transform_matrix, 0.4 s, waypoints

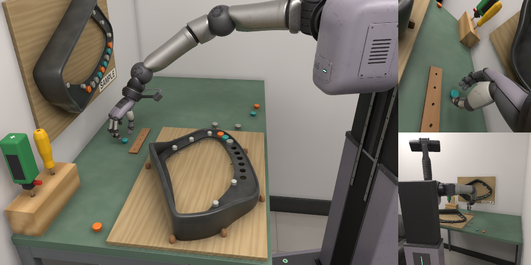R 630 -252 35, 0 0 -100, 83 56 0, 26, tips 13 20 105, 20 59 105, 5 59 106, -8 34 55. Base. Camera 516 745 583, -11 -86 -49, -99 14 -1
matrix: -0.560 0.829 0.002 0.630 0.829 0.560 0.003 -0.252 0.001 0.003 -1.000 0.035; gripper: 0.026; thumb: 0.013 0.020 0.105; index: 0.020 0.059 0.105; middle: 0.005 0.059 0.106; ring: -0.008 0.034 0.055
base: 0.000 0.000 0.000

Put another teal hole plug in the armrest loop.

matrix: -0.560 0.829 0.002 0.629 0.829 0.560 0.003 -0.253 0.001 0.003 -1.000 0.017; thumb: 0.014 0.019 0.105
